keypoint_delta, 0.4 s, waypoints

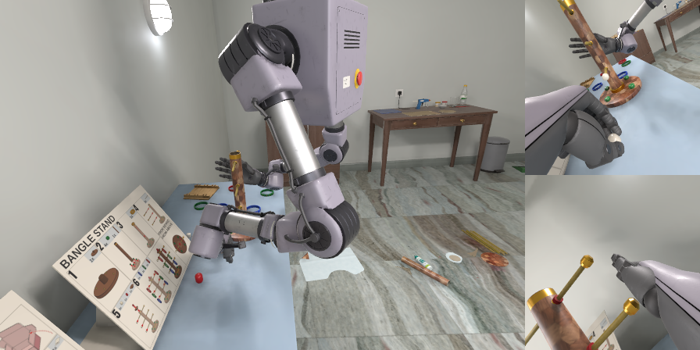R -140 405 1080, -43 -21 -88, -78 -41 48, 28, tips 55 104 74, 30 139 102, 5 154 102, -20 144 98, -44 123 85. L -144 558 756, 10 96 27, 10 26 -96, 9, tips 15 -34 124, 21 -56 125, 5 -59 125, -11 -40 59, -27 -38 54. Base. Camera 1380, -3 36 93, 100 7 0

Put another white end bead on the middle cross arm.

R490493494505499499500492503t500500500i500504495m500500500r500499500l500501499 L497484493517475571513471549t502480493i499510497m500508496r500499498l500499498 B500500500
